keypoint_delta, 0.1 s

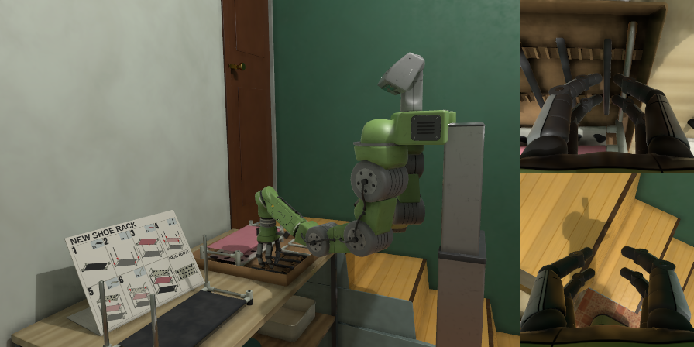R 518 480 1893, 1 83 56, 100 0 -2, 40, tips 18 -28 147, 18 28 147, -18 28 147, -18 -28 147. L 18 541 1408, 0 100 0, -50 0 -87, 14, tips 19 15 147, 18 -15 146, -18 -15 147, -18 15 147. Base. Camera 1373, 0 14 99, 100 3 0

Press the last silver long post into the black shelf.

R500500500495500500504500500t500500500i500500500m500500500r500500500 L500516500497499496502499504t500500500i500500500m500499500r500500500 B500500500
